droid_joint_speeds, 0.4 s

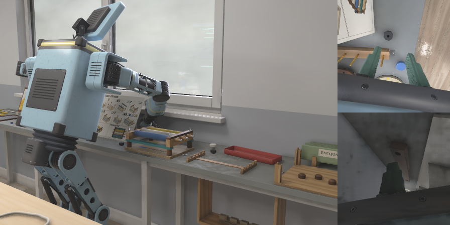R joints 94 15 -113 67 86 -11 -43, 615 19 796, 41 62 -67, -86 4 -50, 0. L joints 120 83 -112 136 -99 81 -48, 320 358 932, 0 1 -100, -98 18 0, 46. Torso joints 458. Base. Camera -1107 -1423 1274, 80 58 -16, 59 -81 1

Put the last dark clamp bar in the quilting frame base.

[-0.02, 0.02, 0.01, -0.01, 0.03, 0.01, -0.06, 1.00, 0.00, 0.00, 0.00, 0.00, 0.00, 0.00, 0.00, 0.58, 0.000, 0.000, 0.000, 0.000]
